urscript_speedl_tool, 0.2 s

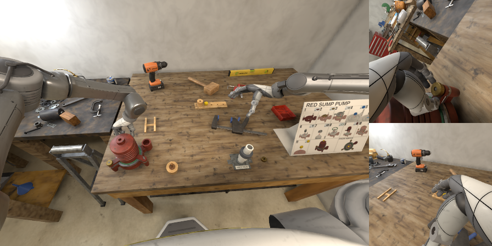R 256 426 482, -59 79 -18, -31 -1 95, 104, tips 8 -18 128, 25 121 130, 6 121 130, -12 122 126. L -307 599 415, 4 96 -27, 99 -8 -13, 29, tips 15 -28 133, 25 -74 135, 7 -74 135, -11 -44 71. Base. Camera 690, 0 76 65, 100 0 0

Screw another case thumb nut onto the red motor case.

speedl(in_tool([-0.003, 0.001, 0.000, 0.00, 0.00, 0.00]), a=5) # right
rq_move(0) # right
set_thumb([0.000, 0.000, 0.000]) # right
set_index([0.000, 0.000, 0.000]) # right
set_middle([0.000, 0.000, 0.000]) # right
set_ring([0.000, 0.000, 0.000]) # right
speedl(in_tool([0.029, 0.037, -0.003, 0.00, 0.00, 0.00]), a=5) # left
rq_move(189) # left
set_thumb([-0.002, 0.008, 0.001]) # left
set_index([0.000, 0.000, 0.000]) # left
set_middle([0.000, 0.000, 0.000]) # left
set_ring([0.000, 0.000, 0.000]) # left
set_base([0.000, 0.000, 0.00])
